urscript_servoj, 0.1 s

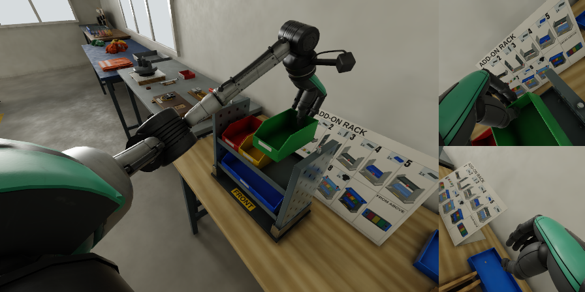R joints -13 40 32 131 63 -66 -8, 427 -340 315, 37 11 -92, 88 28 39, 22, tips 15 28 125, 21 65 126, 4 65 125, -13 65 121, -27 67 109. L joints 68 25 -40 80 52 -95 12, 583 131 349, -16 5 -99, -91 38 17, 0, tips 15 -39 124, 21 -52 125, 4 -53 124, -12 -51 122, -28 -50 109. Torso joints 365. Base. Head 36 38. Camera 82 50 634, 63 46 -63, 58 -81 -2
servoj([-0.2216, 0.7058, 0.5643, 2.2884, 1.0997, -1.1559, -0.1407]) # right
rq_move(197) # right
set_thumb([0.015, 0.028, 0.125]) # right
set_index([0.021, 0.065, 0.126]) # right
set_middle([0.004, 0.065, 0.125]) # right
set_ring([-0.013, 0.065, 0.121]) # right
set_little([-0.027, 0.067, 0.109]) # right
servoj([1.1843, 0.4278, -0.6946, 1.3945, 0.9062, -1.6503, 0.2084]) # left
rq_move(255) # left
set_thumb([0.015, -0.039, 0.124]) # left
set_index([0.021, -0.052, 0.125]) # left
set_middle([0.004, -0.053, 0.124]) # left
set_ring([-0.012, -0.051, 0.122]) # left
set_little([-0.028, -0.050, 0.109]) # left
set_torso([0.365])
set_base([0.000, 0.000, 0.0000])
set_head([0.6196, 0.6622])

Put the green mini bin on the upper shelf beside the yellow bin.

servoj([-0.2225, 0.7049, 0.5653, 2.2912, 1.0999, -1.1566, -0.1397]) # right
set_index([0.020, 0.065, 0.126]) # right
set_middle([0.004, 0.064, 0.125]) # right
set_little([-0.028, 0.068, 0.109]) # right
servoj([1.1868, 0.3696, -0.7253, 1.3178, 0.8711, -1.5972, 0.2040]) # left
set_thumb([0.015, -0.055, 0.118]) # left
set_index([0.020, -0.042, 0.121]) # left
set_middle([0.005, -0.050, 0.123]) # left
set_ring([-0.012, -0.049, 0.122]) # left
set_little([-0.028, -0.051, 0.109]) # left
